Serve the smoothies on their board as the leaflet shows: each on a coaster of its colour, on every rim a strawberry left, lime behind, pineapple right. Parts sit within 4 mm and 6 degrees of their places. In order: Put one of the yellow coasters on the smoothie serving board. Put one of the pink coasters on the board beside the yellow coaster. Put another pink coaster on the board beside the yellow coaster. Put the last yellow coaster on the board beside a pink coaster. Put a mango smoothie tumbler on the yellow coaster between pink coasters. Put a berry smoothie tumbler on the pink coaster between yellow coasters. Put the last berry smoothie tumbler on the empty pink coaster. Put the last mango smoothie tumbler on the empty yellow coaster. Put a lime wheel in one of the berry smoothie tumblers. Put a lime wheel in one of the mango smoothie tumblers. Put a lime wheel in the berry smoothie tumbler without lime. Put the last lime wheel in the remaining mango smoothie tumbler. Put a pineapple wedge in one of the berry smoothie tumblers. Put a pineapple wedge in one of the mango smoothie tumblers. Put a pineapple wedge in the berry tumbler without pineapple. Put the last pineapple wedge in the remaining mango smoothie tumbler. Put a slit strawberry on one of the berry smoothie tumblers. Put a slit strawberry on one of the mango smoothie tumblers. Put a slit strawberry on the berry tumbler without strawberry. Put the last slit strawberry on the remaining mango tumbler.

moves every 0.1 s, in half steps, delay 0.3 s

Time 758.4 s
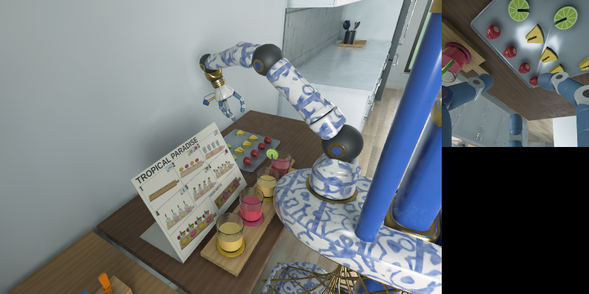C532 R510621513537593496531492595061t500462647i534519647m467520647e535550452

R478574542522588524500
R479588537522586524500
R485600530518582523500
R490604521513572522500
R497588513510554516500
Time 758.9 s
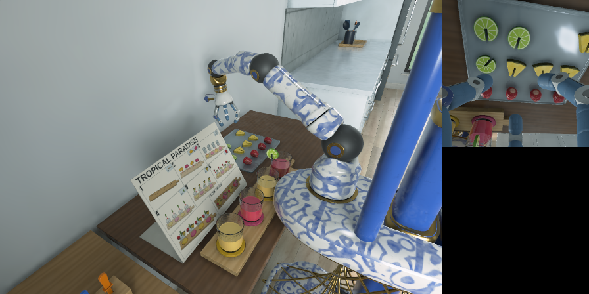C532 R503637524514599496590489541061t500462647i534519647m467520647e534558459

R500562506508536512500
R500532500505518507500
R501512498
hold
hold
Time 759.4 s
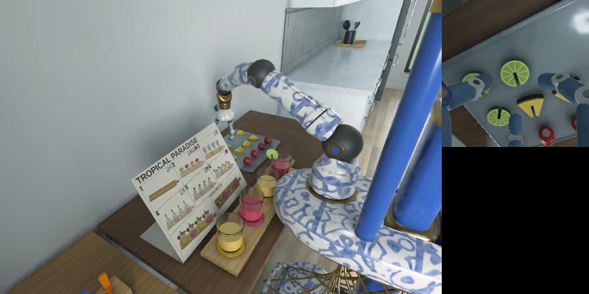C532 R501656528500600500600500498061t500462647i534519647m467519647e533562461

R498518499500500500500i500501500
R498536499500502500500
R500548500
R501548498500502500500
R501542498
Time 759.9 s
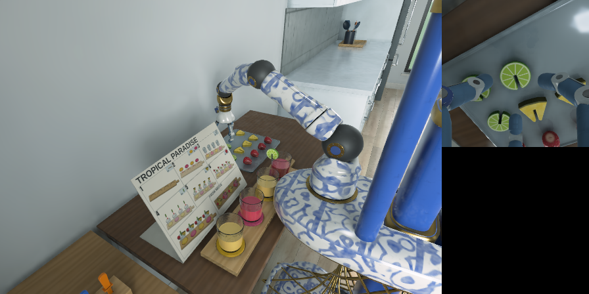C532 R501660528500600500600500497061t500462647i534519647m467519647e532563461

R500532500
R500522500
R500514500
R500508500
hold
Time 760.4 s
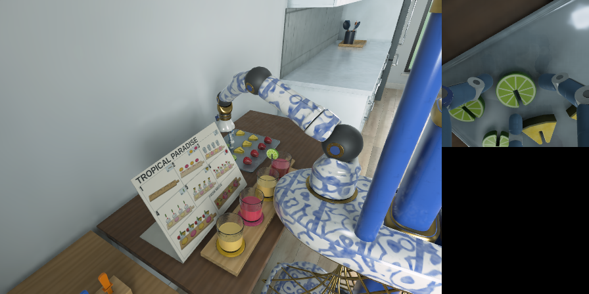C532 R501670528500600500600500496062t500462647i534520647m467519647e531569463

Rt500499500i501500500
hold
Rt500503500i498498500m502498500
Rt500505500i496497500m504497500
hold
Rt500505500i496497500m504498500
Rt500505500i496497500m504498500
Rt500505500i496497500m504498500
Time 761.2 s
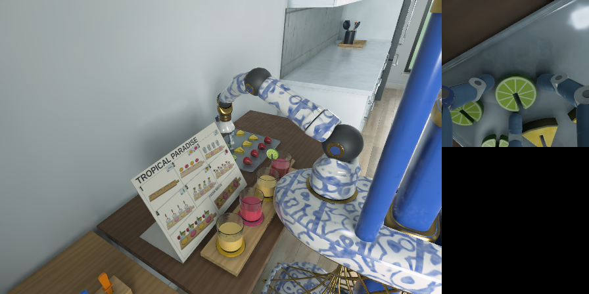C532 R501671528500600500600500496055t500465647i531518647m469518646e531569463

Rt500506500i495497500m504498500
R501504498t500502499i498499499m502499499
Rt500505498i494496498m506497498
Rt500506497i492496497m507496497
Rt500506498m507496498
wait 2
R498492499
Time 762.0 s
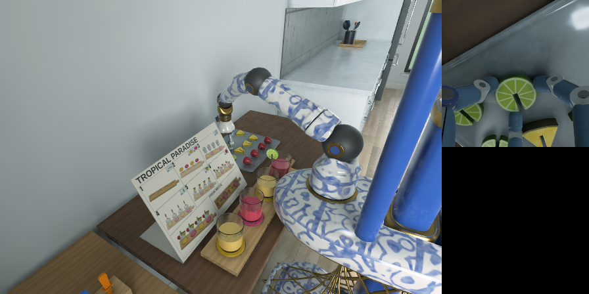C532 R501671528500600500600500496047t500469646i528516646m472516646e531569463

R500478497
R504460495500494500500
R513446490498486496500
R532436472495466490500
R551432452490444487500
R563436438487428484500
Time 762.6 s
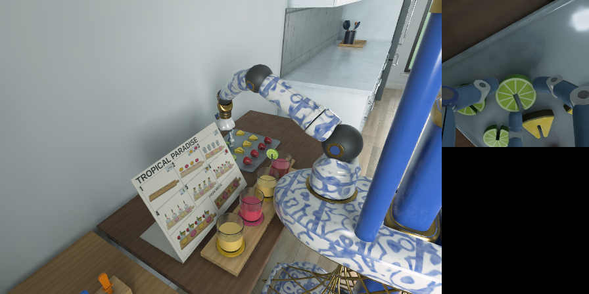C532 R502664526501600500600499501048t500469646i527516646m472516646e532564461

R565442435484418481500e534432466
R558448437481414479500
R553454443480412478500
R545462446477412478500
R541466448474412478500
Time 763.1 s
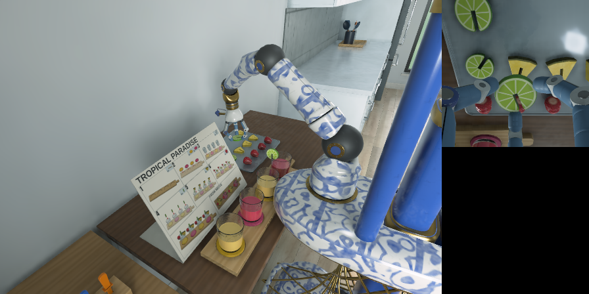C532 R517648512516599495579490561047t500469646i527516646m472516646e540546453

R538468451474414478500
R536470454472414477500
R530474455471414476500
R529476456468416476500i494495498
R527476455467418474500
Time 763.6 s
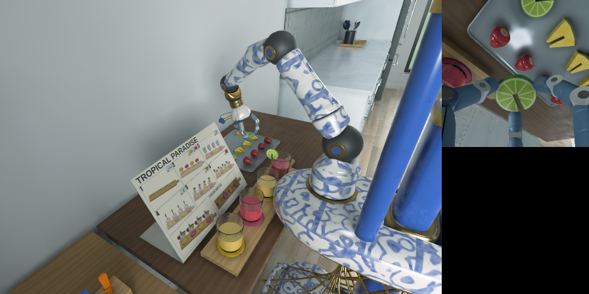C532 R529639499538593497511499599047t500469646i527516646m472516646e544537445

R526476454466418472500
R523476454466418472500
R522476453465420470500
R518478450465420468500
R517480449464422465500
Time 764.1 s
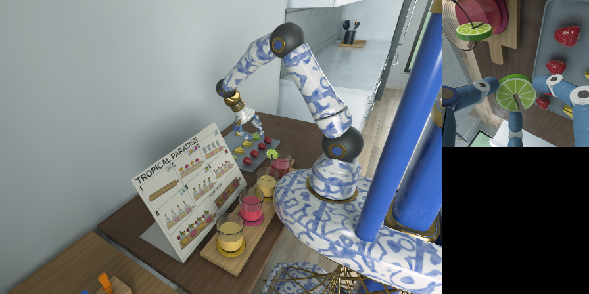C532 R536633488556582508444531577047t500469646i528516646m472516646e547532438

R511480447463424463500
R511480444463426461500
R505480439462428458500
R499482436464430456500
R491484433463432453500
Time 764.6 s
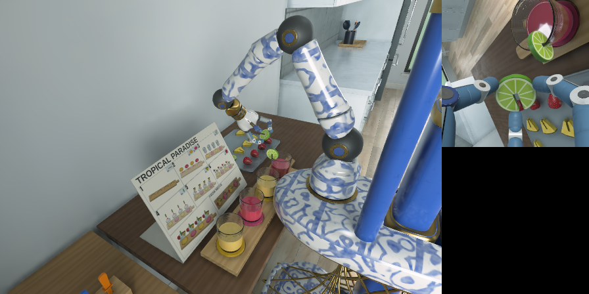C532 R541627475567569528427567511047t500469646i528516646m472516646e550527429

R482488428463432451500
R471492423466434448500
R460498420467436446500
R449506415470440446500
R443516413474444447500
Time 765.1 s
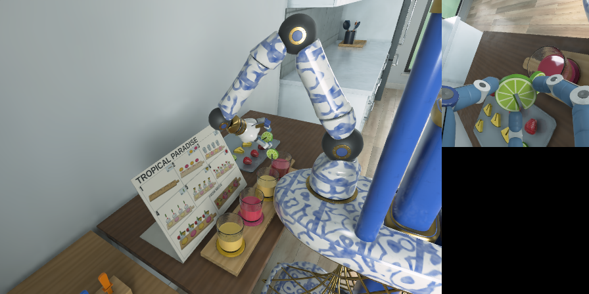C532 R538623457567552553474583451047t500469646i528516646m472516646e547527421

R455530426479454454500
R471542447484466463500i493497498
R494544479489476475500
R507538501493484484500e472526508
R510522506495492490500
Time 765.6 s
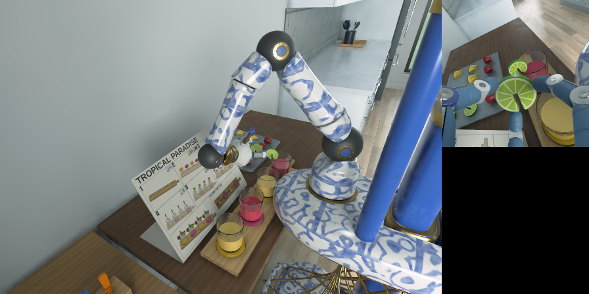C532 R526628438558537573536568436047t500469646i528516646m472516646e531537414

R505508504
hold
hold
R506508500
R510518498499502502500
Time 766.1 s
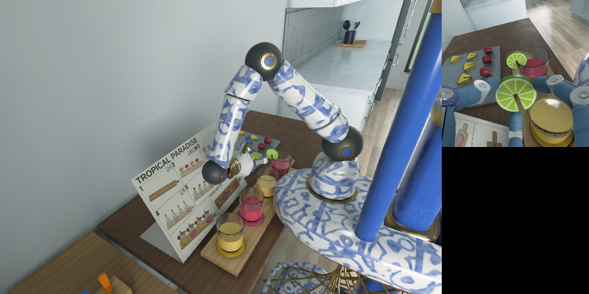C532 R527633438555535576546563437047t500469646i527516646m472516646e527541415

R510524498
R506524500
R501520498
R500516500
R500518500
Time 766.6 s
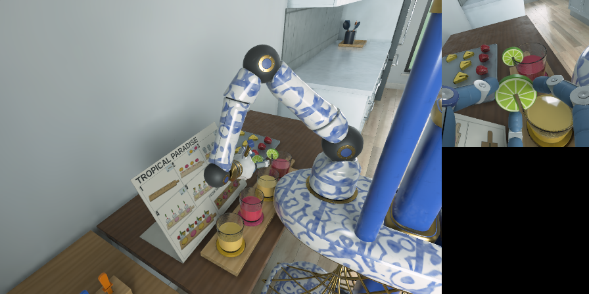C532 R529637438556536575545563437047t500469646i527516646m472516646e525544415

R500520500
R501522498
R503524500
R503522500
R501516498
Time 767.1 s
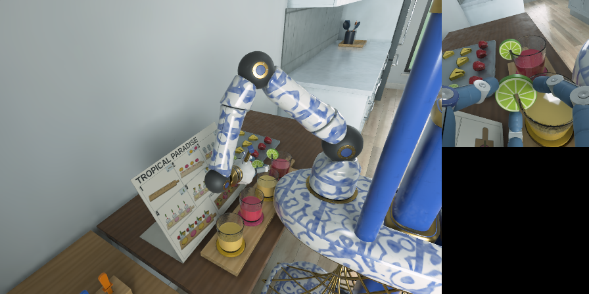C532 R529642438556536575545563437047t500469646i527516646m472516646e521547415

hold
R500502500
hold
hold
Rt500504500i495496499m505497499
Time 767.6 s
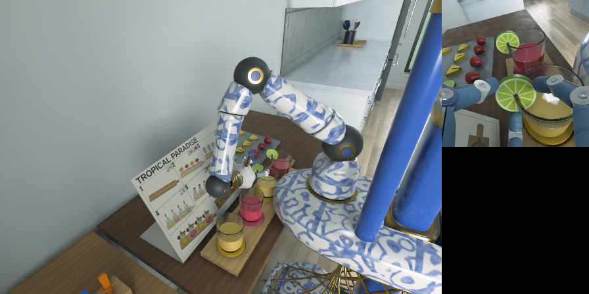C532 R529646438556536575545563436047t500469646i527516646m472516646e519550415

Rt500501500i498499500m502499500
Rt500499500i501500500m499500500
Ri501501500m499501500
Rt500498500i502501500m498501500
Rt500498500i502501500m498501500
Rt500495500i504502500m496502500
Rt500495500m497502500
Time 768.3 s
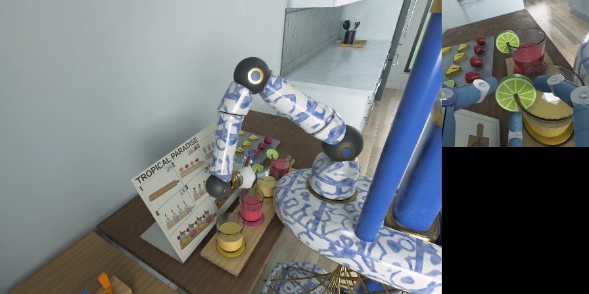C532 R529646438556536575545563436051t500468647i529517647m471517647e519550415

hold
hold
hold
hold
R497498497
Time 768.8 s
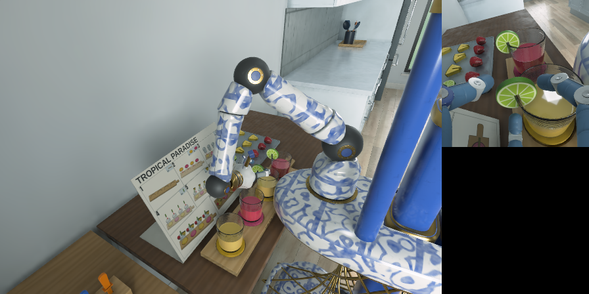C532 R529646438556536575545563436060t500462647i533519647m467519647e519550415

R492490488t500499500i501500500m499500500
R484478476
R478460471500504503500
R477442468504508508500
R485420469507520519500
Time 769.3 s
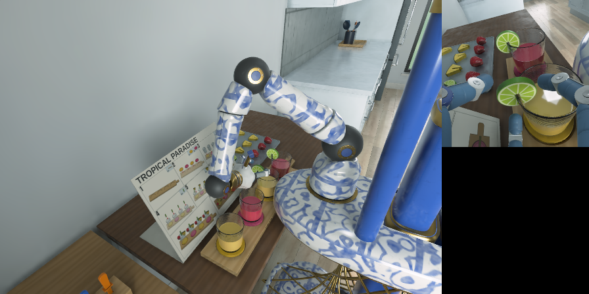C532 R528644436556536575545563436061t500462647i533519647m467519647e520549414

R495406475512530529500
R514406499517536535500
R532416527520542538500
R548436558524550543500
R554456582527558549500
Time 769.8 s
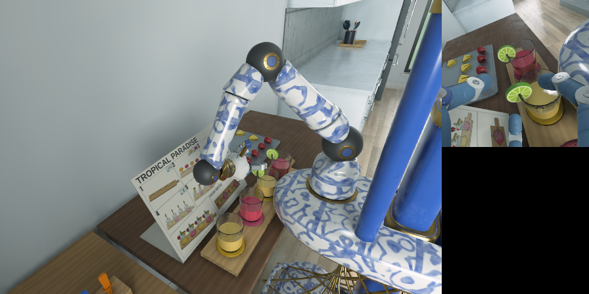C532 R524626429560542568524572435062t500461647i534519647m466519647e533535412

R549476591530564549500
R542488590533566548500
R532498587535568545500
R523502582536570544500
R514508577536570541500
